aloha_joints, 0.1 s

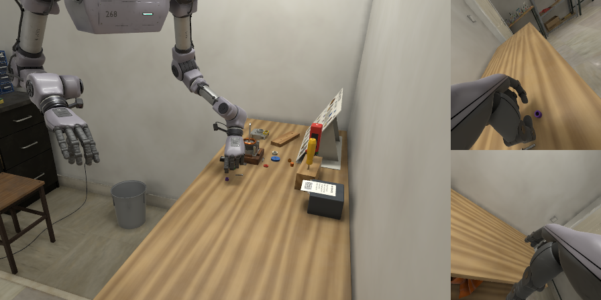R joints -40 8 138 0 -40 0, 323 -291 287, 35 -8 -93, 93 13 34, 96, tips 15 -12 123, 26 105 124, 5 106 125, -16 106 122, -40 102 103. L joints -26 15 100 47 -49 -59, 264 274 43, 0 0 -100, -71 71 0, 13, tips 16 -27 108, 23 -66 109, 5 -43 74, -11 -40 66, -27 -38 59. Torso joints 698. Base. Camera 1108 -530 658, -67 62 -41, 67 74 3
[-0.457, 0.261, 1.737, 0.818, -0.849, -1.034, 0.14, 0.016, -0.027, 0.108, 0.023, -0.066, 0.109, 0.005, -0.043, 0.074, -0.011, -0.040, 0.066, -0.027, -0.038, 0.059, -0.699, 0.147, 2.401, 0.000, -0.706, -0.004, 1.00, 0.015, -0.012, 0.123, 0.026, 0.105, 0.124, 0.005, 0.106, 0.125, -0.016, 0.106, 0.122, -0.040, 0.102, 0.103, 0.698, 0.000, 0.000, 0.000]

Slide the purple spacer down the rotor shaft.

[-0.450, 0.250, 1.715, 0.819, -0.841, -1.051, 0.13, 0.015, -0.026, 0.108, 0.023, -0.067, 0.109, 0.005, -0.043, 0.074, -0.011, -0.040, 0.065, -0.028, -0.037, 0.059, -0.699, 0.149, 2.401, -0.001, -0.706, -0.002, 1.00, 0.015, -0.012, 0.123, 0.026, 0.105, 0.124, 0.005, 0.106, 0.125, -0.016, 0.106, 0.122, -0.040, 0.102, 0.103, 0.698, 0.000, 0.000, 0.000]
